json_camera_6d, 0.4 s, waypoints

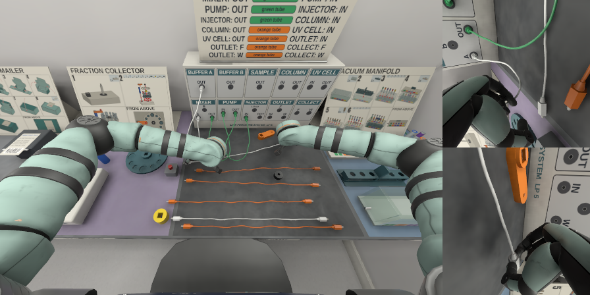R 331 -30 665, 71 43 55, -13 -69 71, 4, tips 15 27 90, 15 49 91, 5 37 55. L -141 37 602, -71 49 51, -3 70 -72, 14, tips 14 -21 91, 14 -58 92, 5 -36 62. Base. Head 0 46. Camera 1389, 0 -62 -79
{"right": {"position": [0.331, -0.030, 0.665], "rotation": [-0.687, 0.583, 0.433, -0.134, -0.688, 0.714], "gripper": 0.004, "thumb": [0.015, 0.027, 0.090], "index": [0.015, 0.049, 0.091], "middle": [0.005, 0.037, 0.055]}, "left": {"position": [-0.141, 0.037, 0.602], "rotation": [0.706, 0.522, 0.480, -0.029, 0.697, -0.716], "gripper": 0.014, "thumb": [0.014, -0.021, 0.091], "index": [0.014, -0.058, 0.092], "middle": [0.005, -0.036, 0.062]}, "base": [0.000, 0.000, 0.000], "head": [0.001, 0.802]}

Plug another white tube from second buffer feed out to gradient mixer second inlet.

{"right": {"position": [0.343, -0.033, 0.664], "rotation": [-0.685, 0.586, 0.433, -0.140, -0.689, 0.711], "gripper": 0.000, "thumb": [0.015, 0.030, 0.089], "index": [0.015, 0.046, 0.090], "middle": [0.005, 0.037, 0.055]}, "left": {"position": [-0.141, 0.037, 0.602], "rotation": [0.700, 0.532, 0.477, -0.036, 0.693, -0.720], "gripper": 0.014, "thumb": [0.015, -0.021, 0.091], "index": [0.014, -0.058, 0.092], "middle": [0.005, -0.036, 0.062]}, "base": [0.000, 0.000, 0.000], "head": [0.001, 0.802]}
